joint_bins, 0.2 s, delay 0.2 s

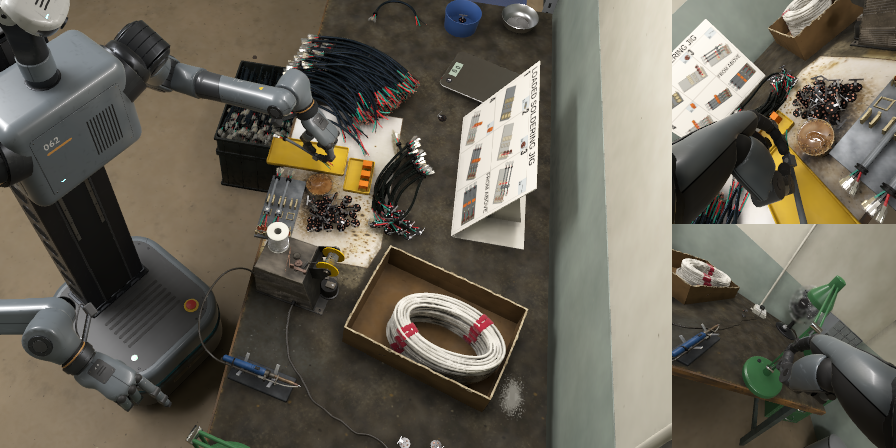R joints -6 64 -15 131 26 -49 41, 528 -266 955, 26 5 -96, 94 20 26, 0, tips 35 77 94, 30 110 120, 6 40 64, -13 37 60. L joints -31 23 25 122 35 -68 -2, 328 510 816, -9 -3 -100, -96 -25 10, 3, tips 17 -31 108, 25 -57 109, 6 -44 64, -13 -41 58. Torso joints 678. Base. Camera 1079 -409 2322, -32 44 -84, 76 64 4

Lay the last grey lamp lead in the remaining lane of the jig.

128 128 128 128 128 128 128 0 128 128 128 128 128 128 128 128 128 128 128 128 129 133 123 131 144 126 106 0 128 128 128 128 128 128 128 128 128 128 128 128 127 128 128 128
